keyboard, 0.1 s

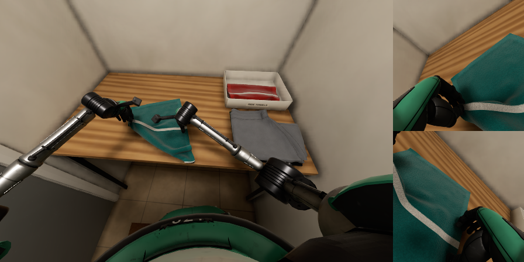R -74 499 407, -1 100 4, -19 -4 98, 53, tips 15 13 124, 21 81 125, 4 81 126, -13 82 122, -28 84 109. L -309 454 404, -2 100 4, 27 4 -96, 0, tips 15 -46 122, 21 -58 126, 5 -55 125, -13 -50 121, -28 -52 109. Base. Head -7 49. Camera 529, -1 80 60, 100 1 0

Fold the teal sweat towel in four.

R> f1
